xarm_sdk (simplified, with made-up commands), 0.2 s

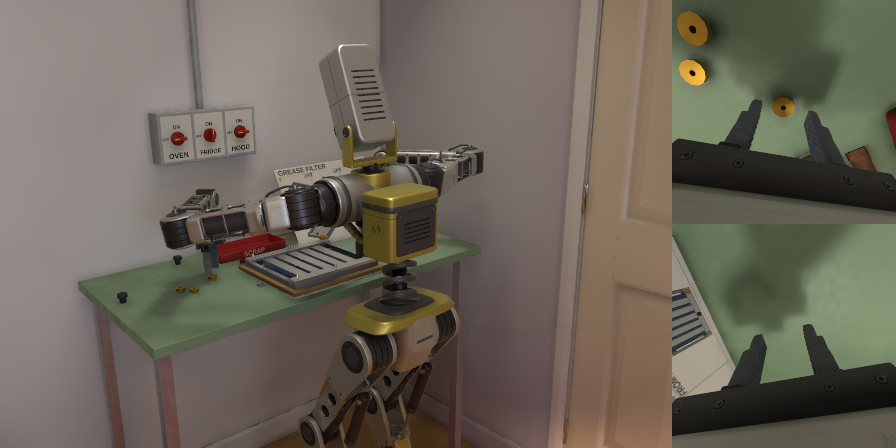R 383 -373 87, 0 0 -100, -100 -2 0, 45. L 470 250 38, 0 0 -100, 68 -73 0, 51. Base. Camera -1125 1067 652, 75 -61 -27, -64 -77 -3
right.set_servo_cartesian([382.7, -372.6, 87.3, -179.9, 0.0, -89.0])
right.set_gripper_position(345)
left.set_servo_cartesian([469.8, 249.8, 38.2, -179.8, 0.0, 43.0])
left.set_gripper_position(395)
base.move(0.0, 0.0, 0.0)

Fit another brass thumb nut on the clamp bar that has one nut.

right.set_servo_cartesian([382.4, -372.7, 87.1, -179.9, 0.0, -65.5])
left.set_servo_cartesian([469.7, 250.0, 21.3, -179.8, -0.1, 43.0])
base.move(-0.2, 0.0, 0.0)
